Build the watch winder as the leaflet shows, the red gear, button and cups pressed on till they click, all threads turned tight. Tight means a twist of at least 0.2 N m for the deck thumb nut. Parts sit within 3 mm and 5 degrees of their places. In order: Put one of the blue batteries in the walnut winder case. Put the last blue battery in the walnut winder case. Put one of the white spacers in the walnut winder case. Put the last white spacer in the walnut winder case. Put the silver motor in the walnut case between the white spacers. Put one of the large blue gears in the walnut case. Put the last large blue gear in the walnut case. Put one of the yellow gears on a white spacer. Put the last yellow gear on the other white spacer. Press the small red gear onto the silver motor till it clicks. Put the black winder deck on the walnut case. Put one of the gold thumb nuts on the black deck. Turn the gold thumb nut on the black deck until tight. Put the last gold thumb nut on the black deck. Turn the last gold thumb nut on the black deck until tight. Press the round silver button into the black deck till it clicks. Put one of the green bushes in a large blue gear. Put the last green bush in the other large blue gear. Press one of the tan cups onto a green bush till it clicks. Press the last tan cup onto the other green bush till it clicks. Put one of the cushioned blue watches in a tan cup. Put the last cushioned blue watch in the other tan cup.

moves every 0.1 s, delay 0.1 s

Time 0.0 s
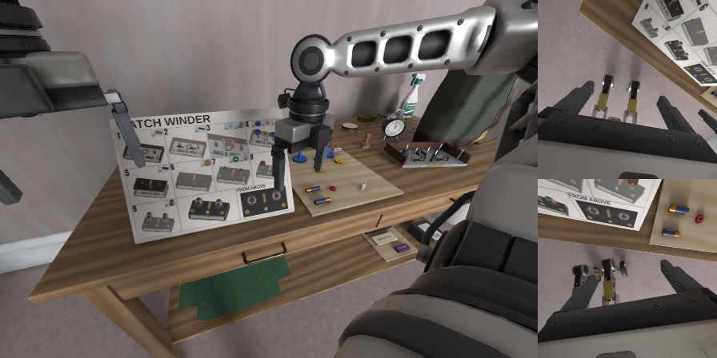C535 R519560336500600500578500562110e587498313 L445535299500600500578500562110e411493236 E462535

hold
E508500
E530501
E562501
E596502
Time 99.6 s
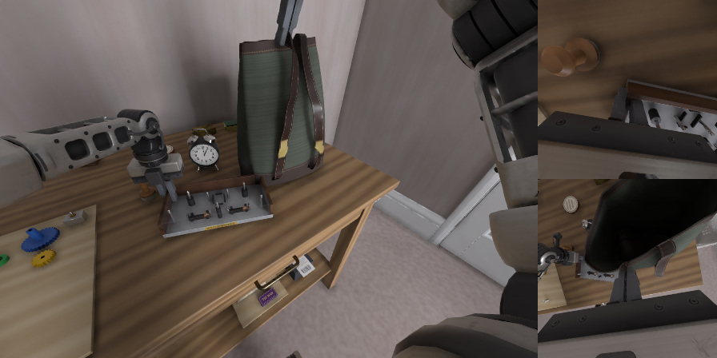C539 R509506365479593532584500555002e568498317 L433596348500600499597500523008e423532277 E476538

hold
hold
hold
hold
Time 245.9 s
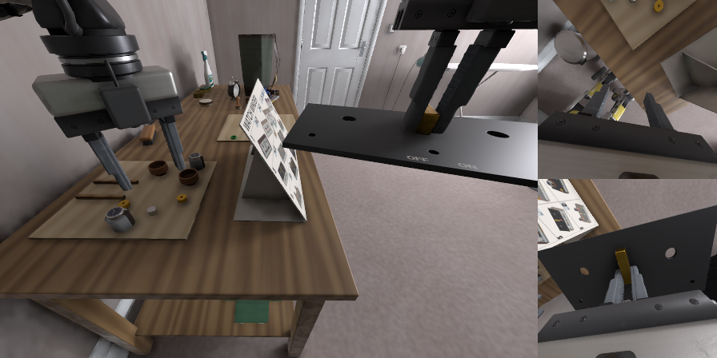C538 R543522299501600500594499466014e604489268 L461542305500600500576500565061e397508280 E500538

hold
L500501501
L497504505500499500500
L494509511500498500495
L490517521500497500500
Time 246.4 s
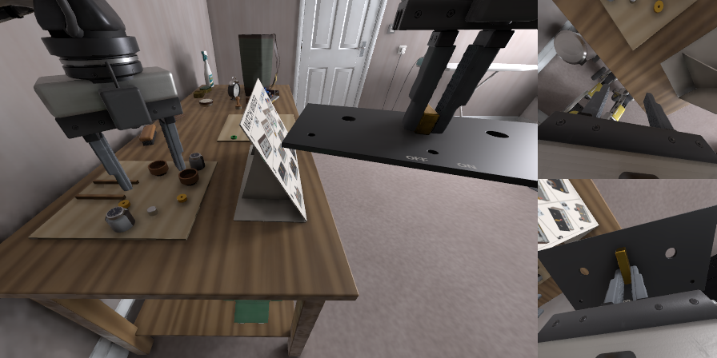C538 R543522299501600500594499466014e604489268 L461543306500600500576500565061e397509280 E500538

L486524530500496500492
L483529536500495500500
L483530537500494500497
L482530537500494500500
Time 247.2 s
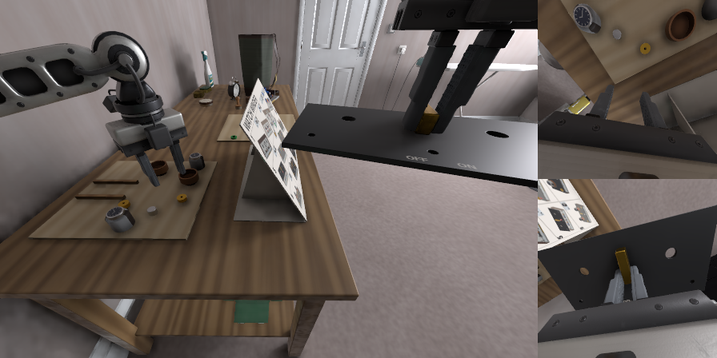C538 R543522299501600500594499466014e604489268 L448565333500600499565500576047e396521284 E500538

L484532535501494500500
L488535528500496500500
L492537519500498500500
L496528509
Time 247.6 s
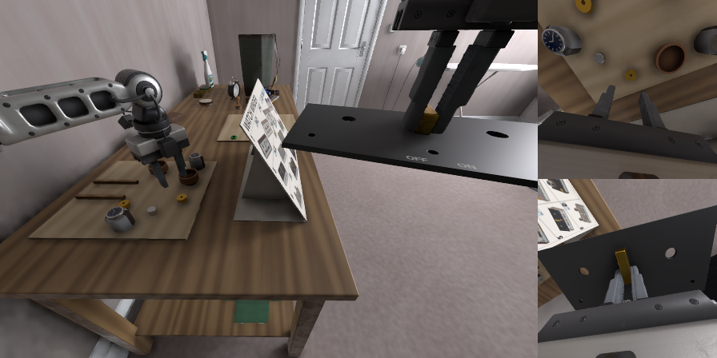C538 R543522299501600500594499466014e604489268 L441579348500600499559500581043e400526288 E500538

L499516502
L501508500
L501505500
L500503500
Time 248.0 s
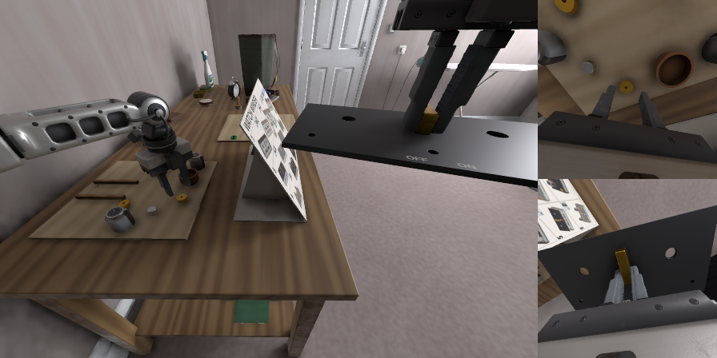C538 R543522299501600500594499466014e604489268 L440588350500600500559500581043e401530290 E500538

L500502500
hold
hold
hold
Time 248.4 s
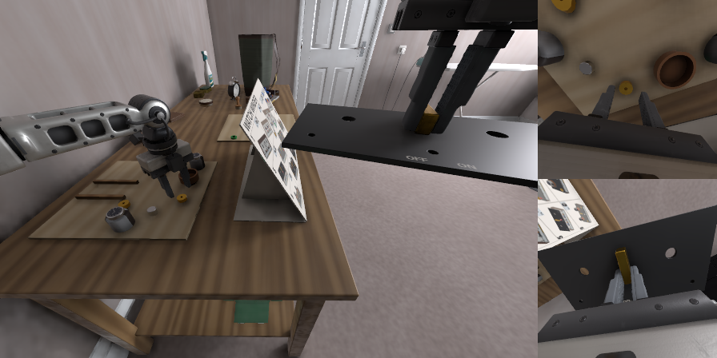C538 R543522299501600500594499466014e604489268 L440589350500600500559500581043e401531290 E500538

L500505499501500500500
L500510498
L499513498
L499513499
L500513499
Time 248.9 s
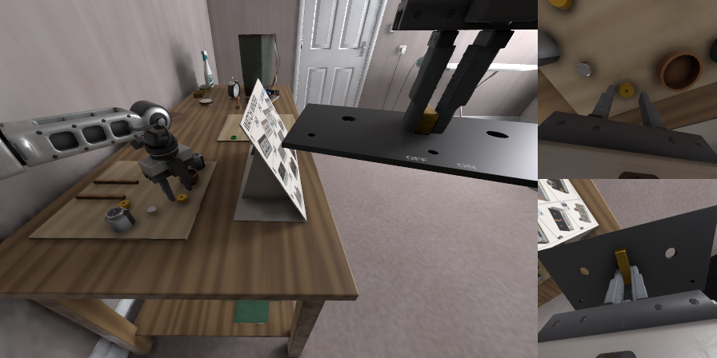C538 R543522299501600500594499466014e604489268 L440593350500600500559500581043e400532289 E500538

L500510499
L500506500
hold
L500500500
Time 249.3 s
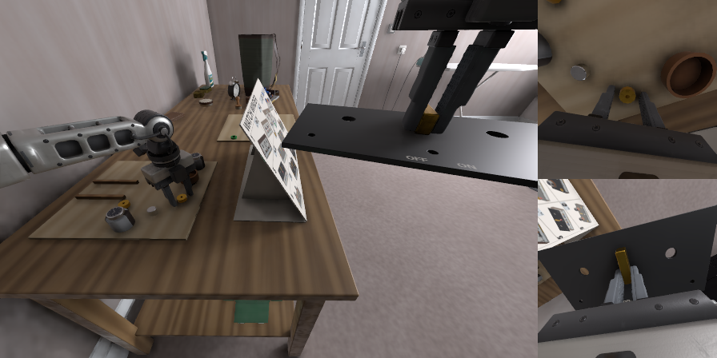C538 R543522299501600500594499466014e604489268 L440597349500600500559499581043e400534289 E500538

L500499500500499500460
L500499500500499500460
L500500500500500500466
hold
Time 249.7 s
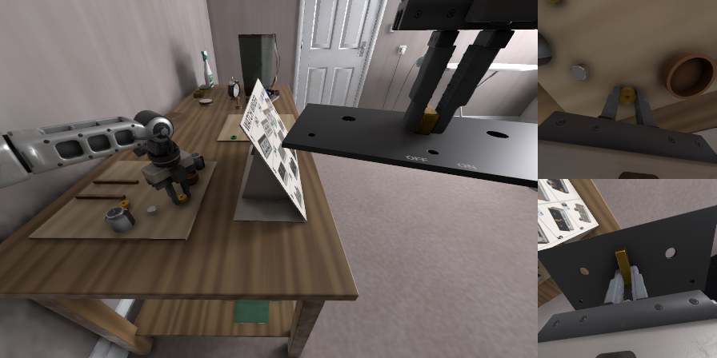C538 R543522299501600500594499466014e604489268 L440597349500600500558500582026e400534289 E500538

hold
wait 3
L500492499
L501482497
L507470487500502500500
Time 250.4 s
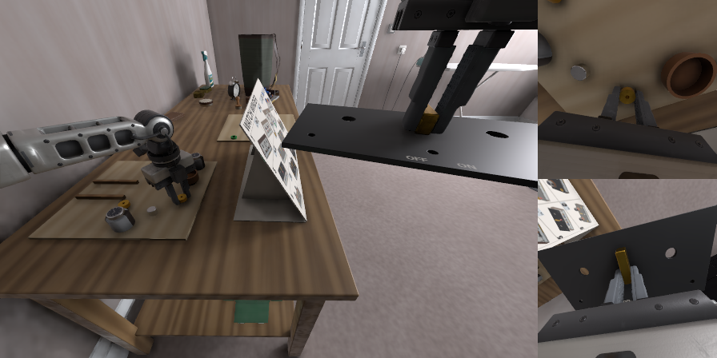C538 R543522299501600500594499466014e604489268 L440596349500600500558500581026e400533289 E500538

L512462476500504500500
L515458469500505500500e490479489
L515457467499505500500
L516457466499506500500
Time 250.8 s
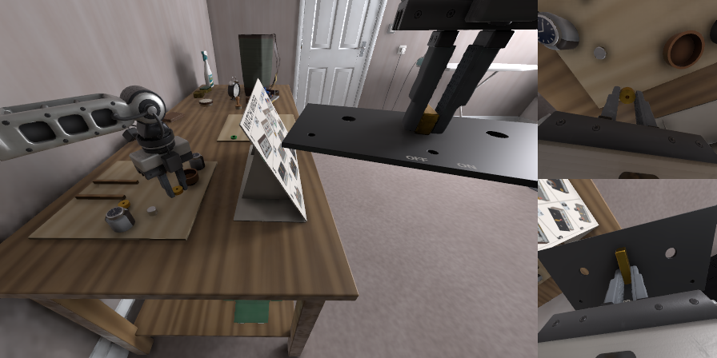C538 R543522299501600500594499466014e604489268 L444581341500600501562499578026e397527286 E500538

L516457466499506500500
L515457466499505500500
L516457467499505500500
L516457467499505500500
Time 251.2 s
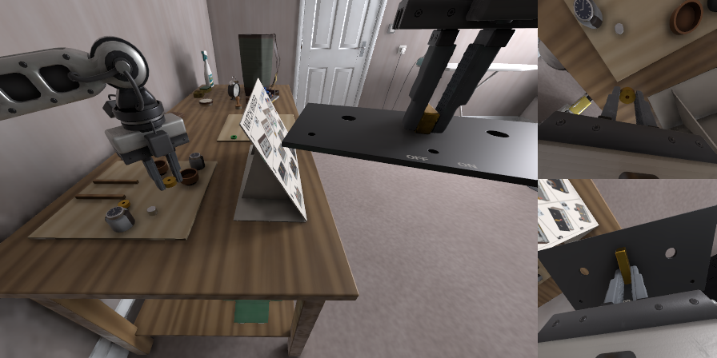C538 R543522299501600500594499466014e604489268 L451562326500600501568500573026e395519282 E500538

L516457466499506500500e505477496
L516458467500506500500e506471493
L515461469500505500500e507470492
L511470476499503500500e507478495
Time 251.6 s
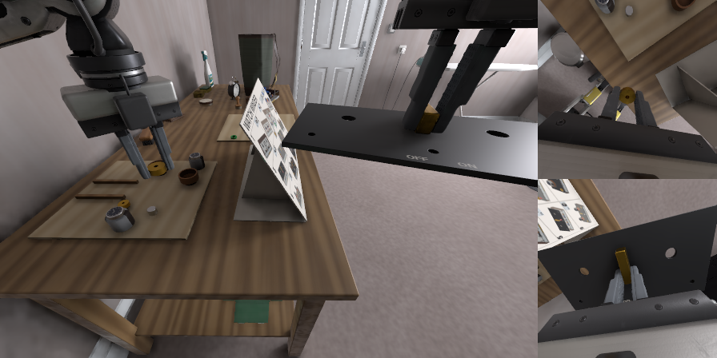C538 R543522299501600500594499466014e604489268 L458544312500600501574500567026e396509280 E500538

L507480485499502500500e505487498
L504491493
hold
L500500500
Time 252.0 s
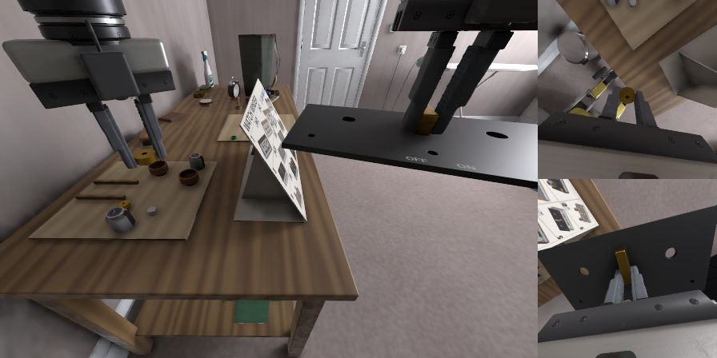C538 R543522299501600500594499466014e604489268 L461535305500600500577500564026e398503278 E500538

hold
hold
B500500497
B500500492
B500500486
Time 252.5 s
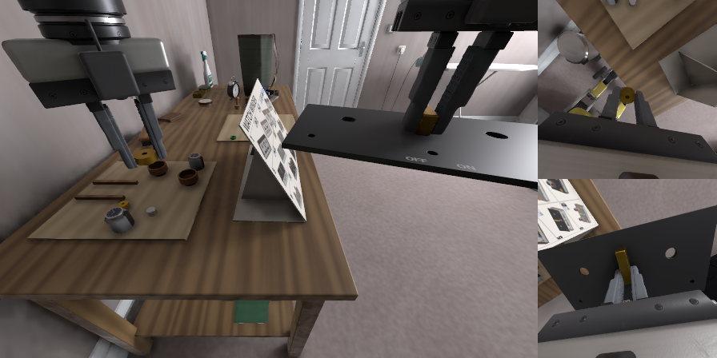C538 R543522299501600500594499466014e604489268 L461535305500600500576500564026e398503278 E500538

B500500481
B500500475
B500500469
B500500463
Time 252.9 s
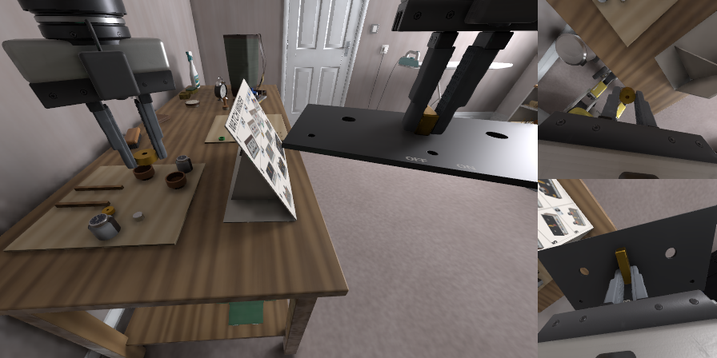C538 R543522299501600500594499466014e604489269 L461535305500600500576500564026e398503277 E500538

L501500500 B500500459
B500500454
R501499499 B500500449
B500500444
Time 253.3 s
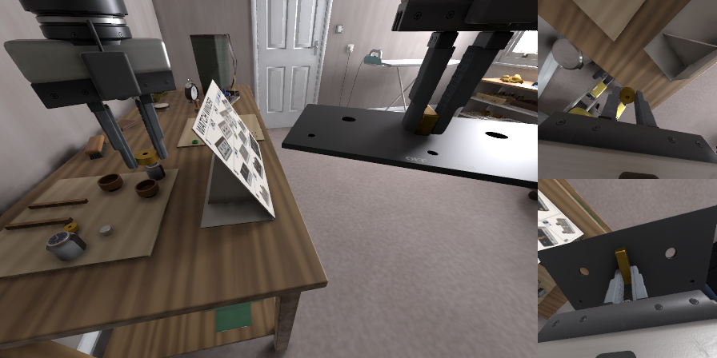C538 R543522299501600500594499466014e603489270 L462535305500600500576500564026e397503276 E500538

B500500440
B500500436
B500500432
B500500429
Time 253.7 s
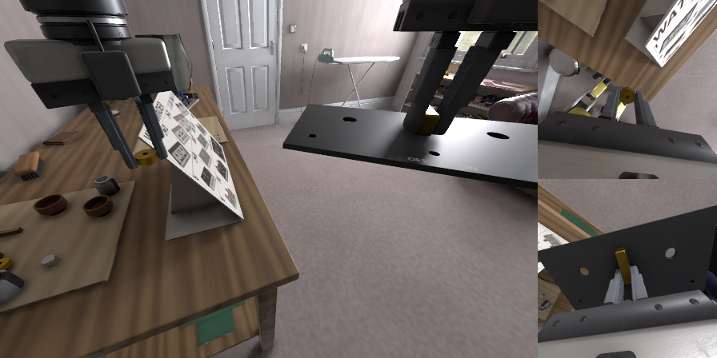C538 R544522299501600500594499466014e603489270 L461535305500600500576500564026e397503276 E500538

B500500426
L500499500500501500500 B500500423
B500500420
L501500500 B500500418
